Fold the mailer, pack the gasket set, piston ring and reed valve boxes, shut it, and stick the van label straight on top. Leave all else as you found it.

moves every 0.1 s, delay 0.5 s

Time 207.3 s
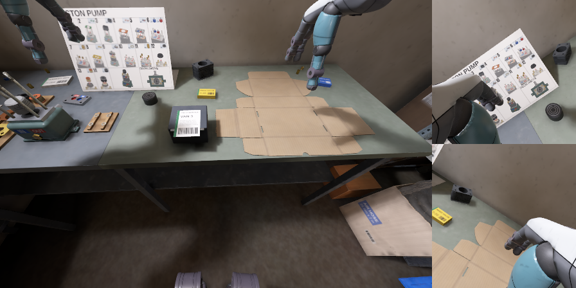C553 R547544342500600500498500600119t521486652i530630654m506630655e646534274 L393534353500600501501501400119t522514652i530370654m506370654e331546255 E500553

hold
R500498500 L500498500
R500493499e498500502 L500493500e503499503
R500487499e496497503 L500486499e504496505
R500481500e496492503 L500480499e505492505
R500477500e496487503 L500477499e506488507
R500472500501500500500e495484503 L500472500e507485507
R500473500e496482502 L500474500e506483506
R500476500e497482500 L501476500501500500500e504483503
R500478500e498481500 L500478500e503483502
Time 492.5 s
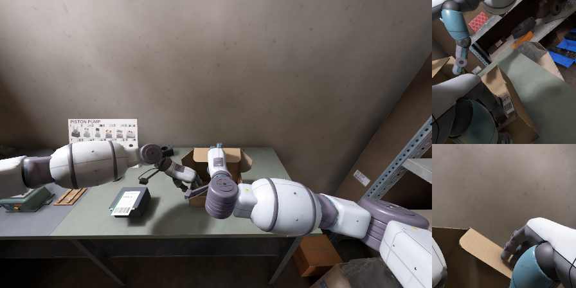C533 R492606369501574567501433574058t521523653i530603654m508601652e606600298 L464638360514598510401514503004t522454652i529429654m506429654e350558288 E500533

hold
hold
R500502500i500500501
Ri500501500
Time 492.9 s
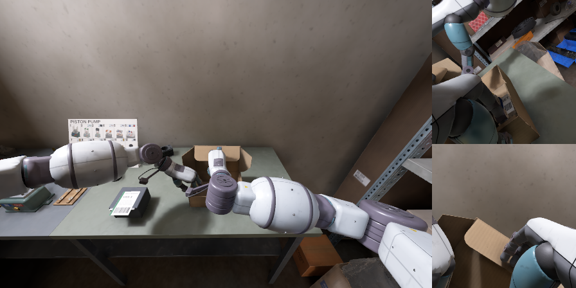C533 R492611371501578562502438578054t521521653i530595654m506597654e605601297 L464638360514598510401514503004t522454652i529429654m506429654e350558288 E500533

Ri500501500 Lt502481493i500512495
R500493494500500500500i500501500e501495503 Lt501491497i500506498m500504498
R500479482502500500500i500502500e502493504 Lt500501500i499500500m500500501
R501466476501497500500e507486504 Li500499500m500499500
R503459479497492499500e515477502 Li500499500m500499500
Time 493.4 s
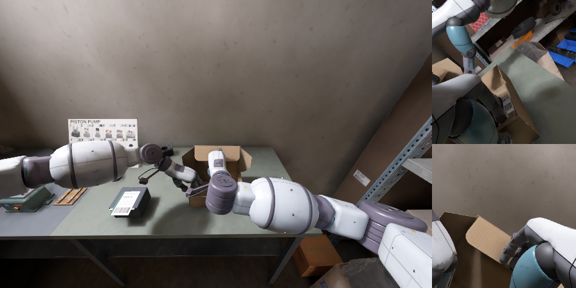C533 R492612371501578562502438578053t521521653i530594655m506595654e605601297 L464638360514598510401514503004t522454652i529429654m506429654e350558288 E500533

R508461488493487499500e528468497 L500492500t500500499i500499500m500499500
R514468495492483498500i500499500 L500480500t500501500i500499500m500499500
R520478501492481498500 L500470500t500505500i500495500m500494500
R525483504494480498500 L500466500t500510501i500491500m500491500
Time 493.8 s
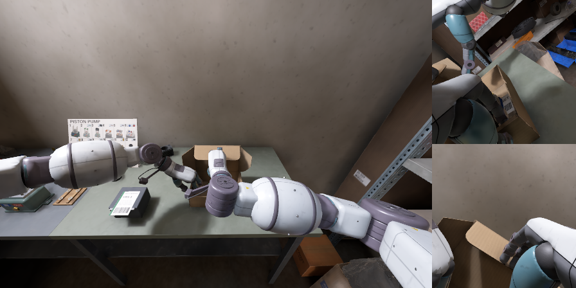C533 R492605365500577563501437577054t521521653i530595655m506595654e607599298 L464638360514598510401514503007t522456653i529428654m506428655e350558287 E500533

R527487506494480498500 L496464502499499500500t500512500i500488500m500489499e495484496
R527488508494480498500 L488461504499497499500t500513500i500488500m500489499e492482492
R527487509494480498500 L478458507499495498500t500512500i500488500m500489500e487483485
R527488508495480498500 L469458508498493497500t500511500i500490500m500490500e484486480
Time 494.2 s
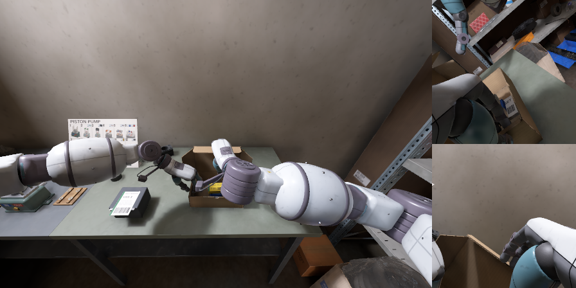C533 R496593362490583555482444581054t521521653i530595655m506595654e620586294 L464632360514598510401514503011t521457653i529426654m506426655e349555287 E500533

R526488508495480499500 L467456511498491497500e485486480
R527488509495480499500 L469456515498489498500e488485483
R527488512494480498500 L483459524498487498500e496485494
R526490516494481497500 L501466533497485498500e508485511
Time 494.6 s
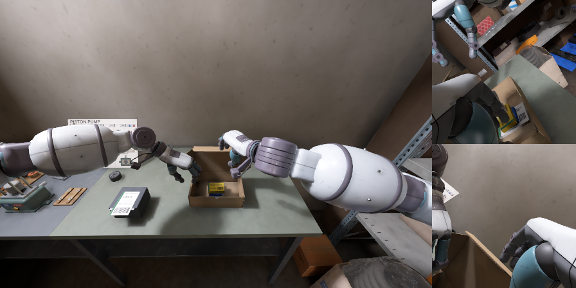C533 R506588364481588544458452577054t521521653i530595655m506595654e636572283 L459616361515598510401515500040t521472653i530411654m506412654e345549283 E500533

R523494526493483496500e496492508 L518473540497483498500e517484522
R519498539492486494500e484502524 L527478544497483498500e523482527
R513502550491488492500e473502537 L531479545498483498500
R506507556492492491500e465498545 L531480545498483498500
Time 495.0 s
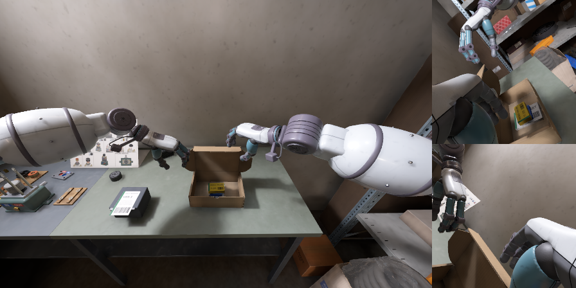C533 R516584367474591532437459566054t521521653i530595655m506595654e646559274 L448599368517598510403519485053t521479653i530405654m506405654e341543277 E500533

R502507545494495492500 L524483535499486499500
R500504523 L513492518500492499500
R501500505 L504498504
hold
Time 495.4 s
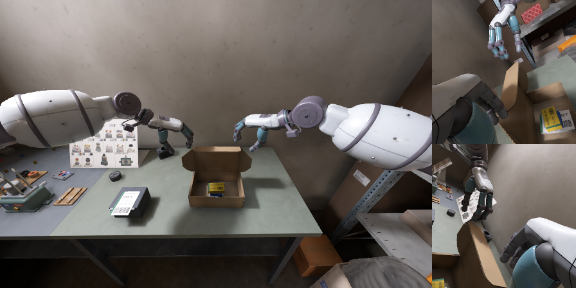C533 R524583379476596517421471555054t521521653i530595655m506595654e641557282 L457588384518598509410520462053t521479653i530405654m506405654e349536287 E500533

hold
R500520503500503499500 L500519502
R500540506500505500500 L499538506500501500500
R500552507500506500500e501517495 L499551507e502523507
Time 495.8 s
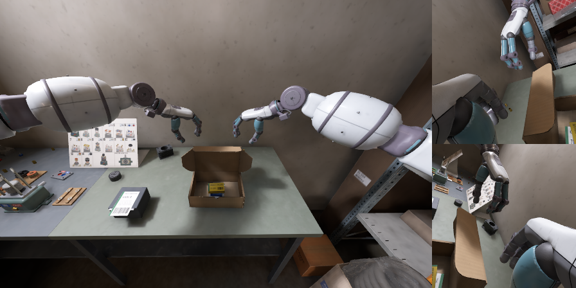C533 R525585391482598510417479552054t521521653i530595655m506595654e633556291 L463584393518598509416520450053t521479653i530405654m506405654e355531292 E500533

R501546505501507500500e503513494 L499546506e503517505
R499530496501512500500 L500532498501494501500e499502499
R497515487501517500500 L500519490501486501500e495487494
R493501483502519501500 L503504486502482500500e494473491
